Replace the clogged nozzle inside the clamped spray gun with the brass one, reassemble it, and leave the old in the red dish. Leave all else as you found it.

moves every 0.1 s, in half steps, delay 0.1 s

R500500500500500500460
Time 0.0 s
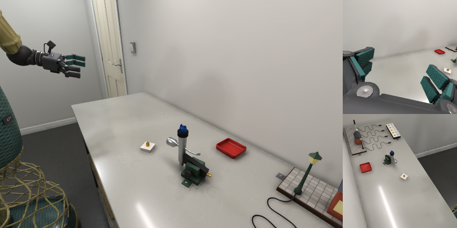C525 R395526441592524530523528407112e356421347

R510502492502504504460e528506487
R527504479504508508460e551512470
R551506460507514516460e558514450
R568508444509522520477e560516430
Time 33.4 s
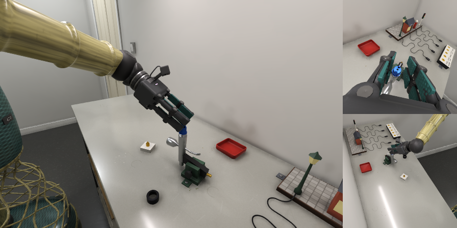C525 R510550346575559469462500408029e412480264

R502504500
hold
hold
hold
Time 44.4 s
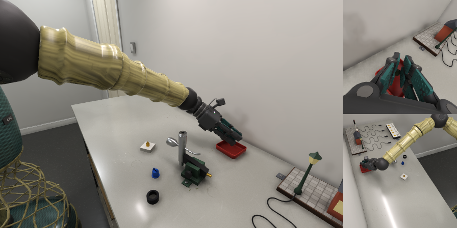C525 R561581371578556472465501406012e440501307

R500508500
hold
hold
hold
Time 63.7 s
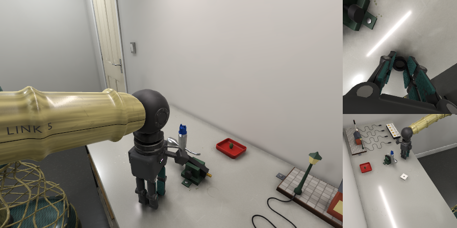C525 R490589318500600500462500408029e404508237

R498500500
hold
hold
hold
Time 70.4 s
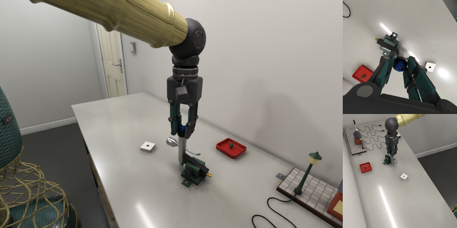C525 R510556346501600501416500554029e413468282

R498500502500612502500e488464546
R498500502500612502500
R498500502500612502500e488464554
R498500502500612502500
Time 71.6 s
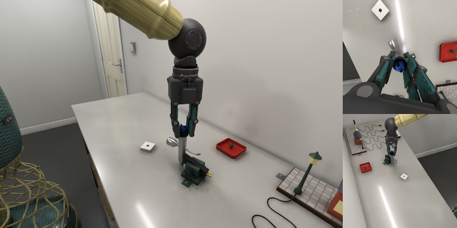C525 R510556347500600501600500506029e404447322

R498498502500612500500
R498498502500612500500e493498584
R500498502500612502500
R500498502500612502511e495508584
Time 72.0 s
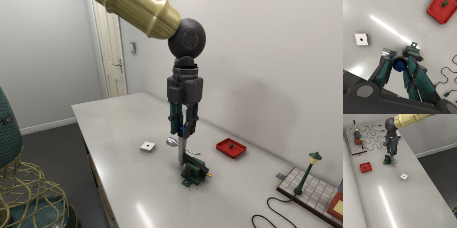C525 R510556347500600501572500431029e402445339

R500496502500582502500
R500498500498540500500
R500500498498510500500
hold
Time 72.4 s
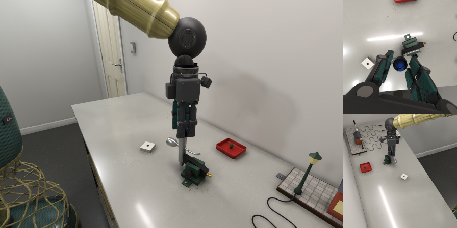C525 R510556347500600500522500402040e402446352

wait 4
R498500500
hold
R500500500
hold
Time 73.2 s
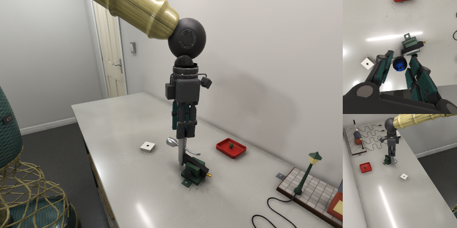C525 R510556347500600500522500402040e402446352

hold
R498500500500454500500
R498500500500408500500e505492426
R500500498500392500500
R500498498502390500500
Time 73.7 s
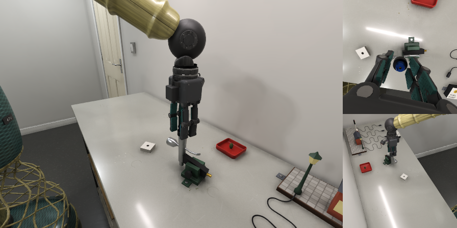C525 R510557347500600500561500420040e402446345

R500498504500390500500e509500414
R498498502500390500500
R500500500500390500500
R500500500502390500500
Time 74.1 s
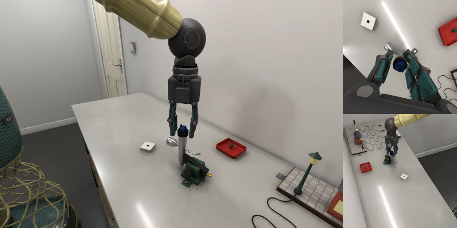C525 R510556347500600500600500490040e404446327

R500500502500392500500e513520418
R498498500500392500500
R498500500500390500500
R500500502500390500500e514532430
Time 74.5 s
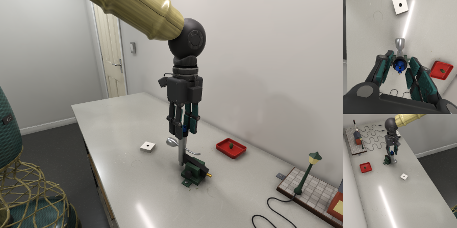C525 R510556346500600500576500565040e406450311

R500500502500390500500
R500500500500392500500
R498500500500390500500e516538441
R498500502500390500500
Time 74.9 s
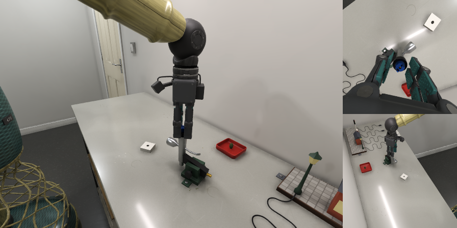C525 R510556347501600500504500600040e409456297

R500500500500390502500
R500498500500390502500e516540453
R500500502500392500500
R498500502502390500500
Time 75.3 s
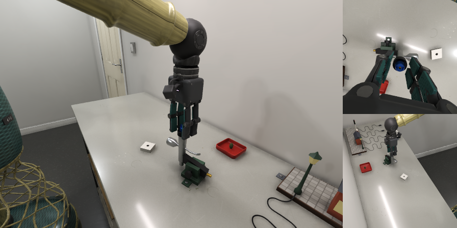C525 R510556346500600500429500571040e412465286

R498500502500390500500e513540462
R500500502500390500500
R500500500500390500500
R498500500500390500500e511536472
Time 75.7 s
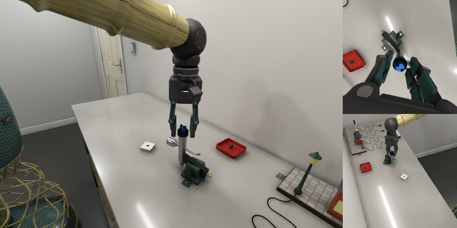C525 R510556346500600500400500497040e415473278

R498498502502390500500
R498500502502390500500
R500500502500390500500e509532480
R500500502500390500500
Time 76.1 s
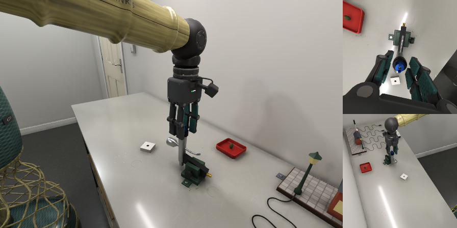C525 R510556346500600501434500425040e417480273

R500498500500392500500
R498498500500394500500e507528484
R498500502500394500500
R500500502500398500500
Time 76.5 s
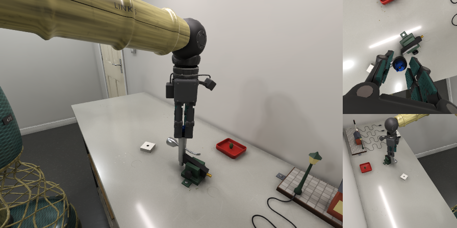C525 R510556346500600500508500400040e419486270

R500500500500432500500
R500498502502472500500
R498498502
R498500502500500500460
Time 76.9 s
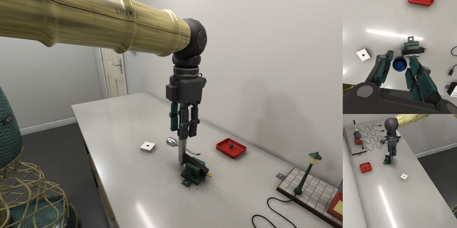C525 R510556346500600501547501412040e420489268

hold
hold
hold
hold
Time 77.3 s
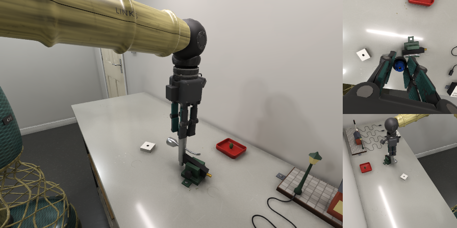C525 R510556346500600500547500412029e420489268

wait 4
R498498502
hold
hold
R498498502500544500500e500496502
R498498502500588500500
R498498502500604500500
R498498504498606500500e494474514
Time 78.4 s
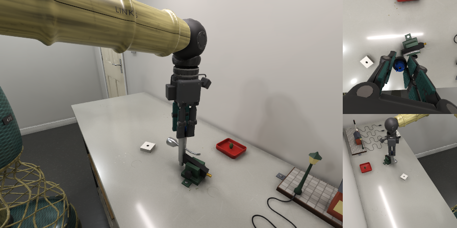C525 R510556346500600501517501401029e419488269

R498498502498606500500
R498498502500606500500
R498498502500606500500e491472518
R498498502500606500500
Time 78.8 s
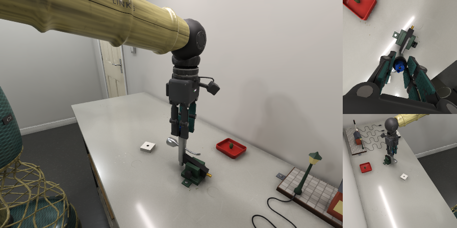C525 R510557346500600501442501418029e417482272

R498498502500608502500e491470522
R498498502500610502500
R498498502500612500500e491468526
R498498502498612502500
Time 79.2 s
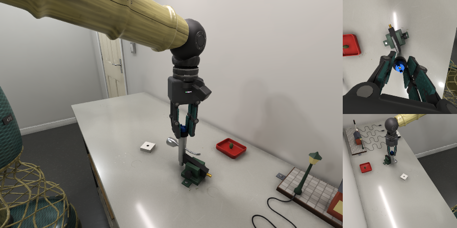C525 R510557346500600501401500485029e415475276

R498498502500612502500
R498498504500612502500e489462536
R498498502500612502500
R498498502500610502500e489464542
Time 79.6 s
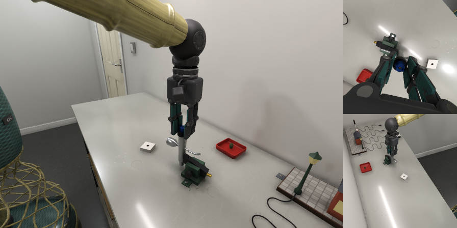C525 R510557346500600501422500563029e413467283

R498498502500610502500
R498498502500612502500e488464550
R498498502500612502500
R498498502500610502500e486466558
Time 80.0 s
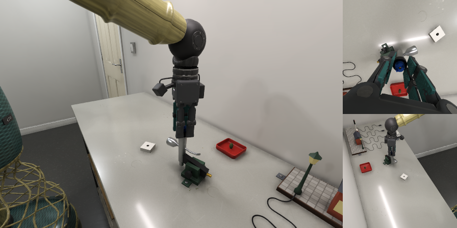C525 R510557347500600500494500600029e410459293

R498498502500612502500
R498498502500612500500e486470566
R498498502500612500500
R498498502500612500500e488474574
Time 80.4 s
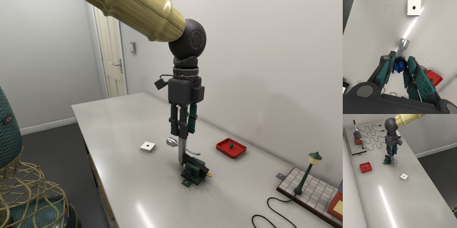C525 R510557347500600501569499572029e407452306

R498498502500612500500
R498498502500612500500e489480580
R498498502498610502500
R498498502500612502500e491490582
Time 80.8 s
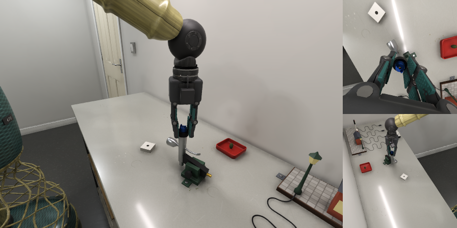C525 R510557347500600501600500497029e404447322

R498498502500612500500
R498498502498612502500e493500582
R500498502498610502500
R500498502500612502510
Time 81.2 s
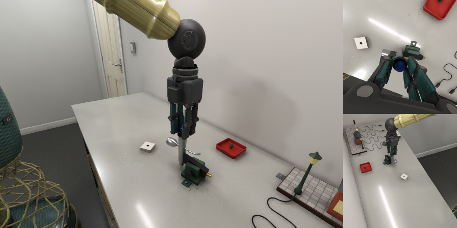C525 R510557347500600501566500425029e402445340

R500498502500582500500
R500498502498536500500
hold
R498500498500500500500
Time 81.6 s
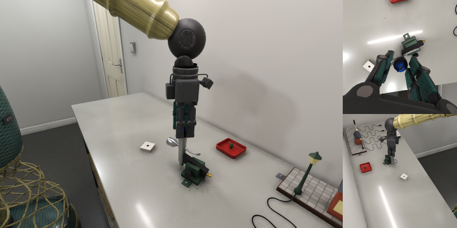C525 R510556347500600500513500401039e402447353

hold
hold
R500500500
hold
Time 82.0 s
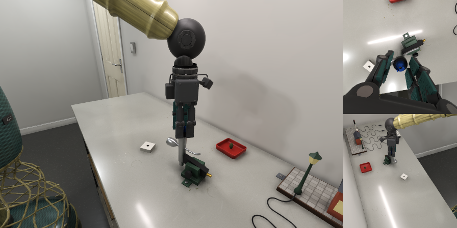C525 R510556347500600501513500401039e401447353

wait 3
R500500500
hold
hold
R500500500500494500500
R500500500500456500500e503496462
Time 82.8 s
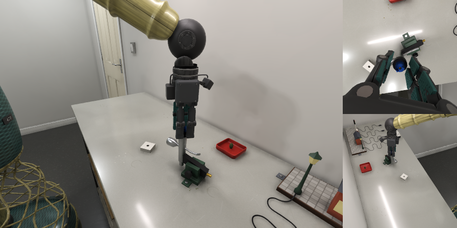C525 R510557347500600500513500401039e402447353

R498500500500414500500
R498498498500394500500
R500498500500392500500e509496416
R500498502500392500500
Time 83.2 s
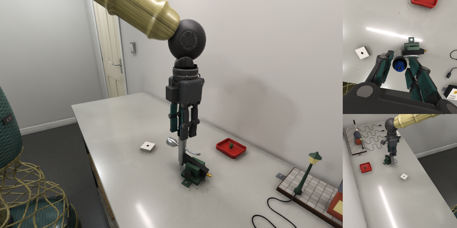C525 R510557347500600500561500421039e402445342

R500500500500390500500
R498500500500392500500e511510418
R498498502500392500500
R500498500500394500500
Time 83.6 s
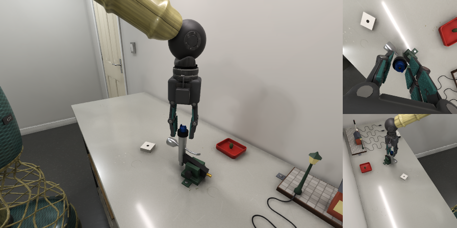C525 R510557347500600500600500490039e404446324

R500500500500392500500e515524422
R500500502500390500500
R500500500502392500500
R498500500500392500500e514532432
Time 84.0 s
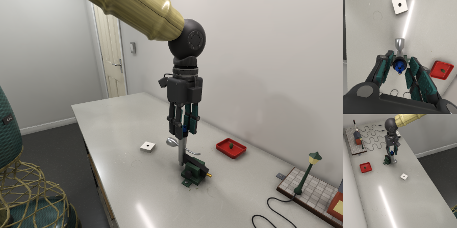C525 R510557347500600500576500565039e407451308

R498500502500392500500
R500500502500392500500
R500500500500392500500e516538445
R498500500500390500500
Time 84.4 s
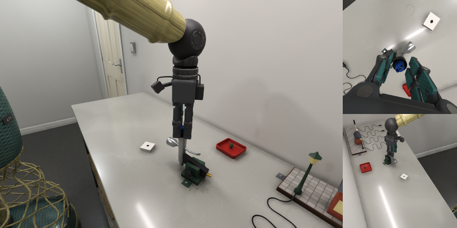C525 R510557347500600500507500600039e410458295

R498498500500392500500e516542451
R500500502500392500500
R500500502500392500500
R500498502500390500500e513538462
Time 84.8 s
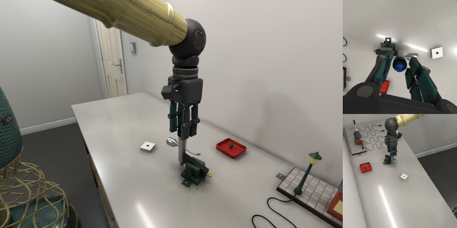C525 R510557346500600500432500574039e413466284

R498500502500392500500
R498500500500392500500
R500500502500392500500e511536472
R498498502500392500500
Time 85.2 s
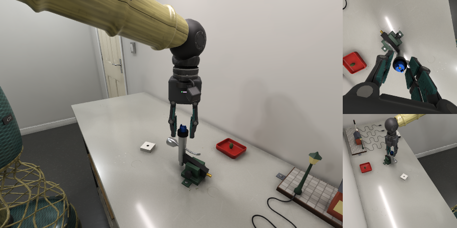C525 R510557346500600500400500501039e415474277

R500500500500392500500
R500500500500392500500e511534478
R500500502500392500500
R498500502500392500500
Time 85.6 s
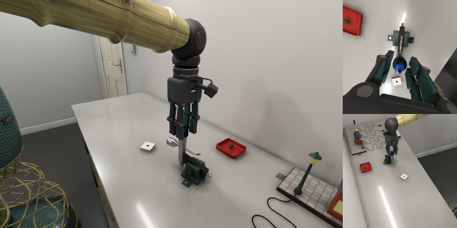C525 R510556346500600500430500429039e417481272

R498500502500390500500e507530482
R498498502500390500500
R500500500500398500500
R500500500500438500500
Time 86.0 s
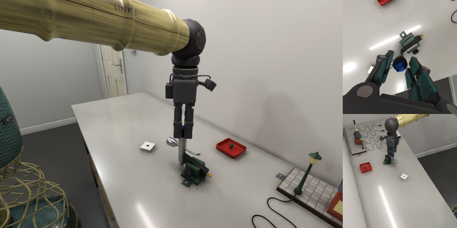C525 R510557346500600500504500400039e419487269

R498498502500478500500
hold
R500498502500500500460
hold
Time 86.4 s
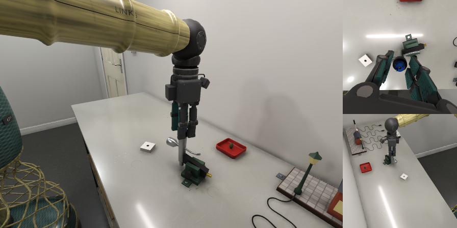C525 R510557346500600500531500405039e419488268

hold
hold
hold
hold
R498500500500544500500e498496500
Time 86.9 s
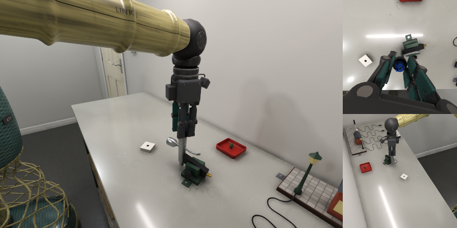C525 R510557346500600500531500405029e420488268

R498500500500588500500
R498500502500606500500
R498500502500606500500e494478512
R498500502500604500500
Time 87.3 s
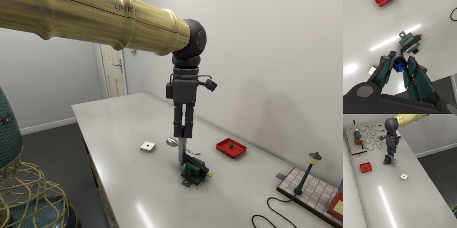C525 R510557346500600500480500402029e419485270

R498500502500604500500
R498500502500606500500e491472518
R498500502500608500500
R498500502500606500500
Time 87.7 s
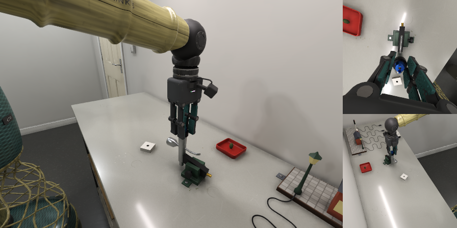C525 R510557346500600500417500444029e417479273

R498500502500606500500e491470522
R498500502500606500500
R498500502500606500500
R500500502500606500500e489466532
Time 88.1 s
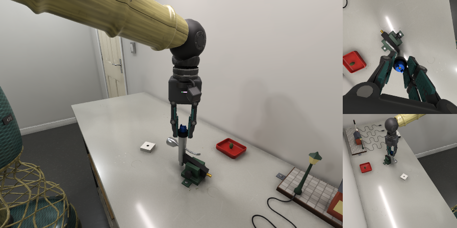C525 R510557346500600500402500519029e415473278

R500500502500606502500
R500500502500606500500e489466536
R500500502500604500500
R500500502500606502500
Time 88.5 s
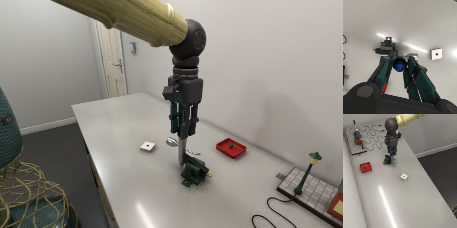C525 R510557346500600500445500583029e412465286

R500500502500606500500e488464548
R500500502500606500500
R500500500500606500500
R500500500500606500500e486468558
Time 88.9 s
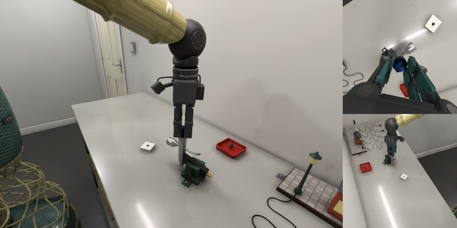C525 R510557347500600501519499598029e410457296

R500500502500606500500
R500500500500606500500e488472564
R500500500500608500500
R500500500500606500500e488478570
